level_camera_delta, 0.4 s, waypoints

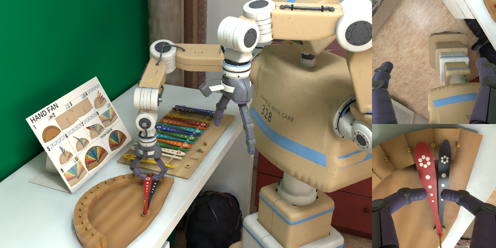R -129 902 1331, 0 100 0, 98 0 -18, 19, tips 0 -18 130, 0 17 130. L 108 510 938, 0 100 0, -44 0 90, 126, tips 0 75 146, 0 -74 147. Base. Camera 1678, 0 46 89, 100 0 0

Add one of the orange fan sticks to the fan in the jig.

R518493612500572499500t500500500i500499500 L500500501500500500500 B500500500
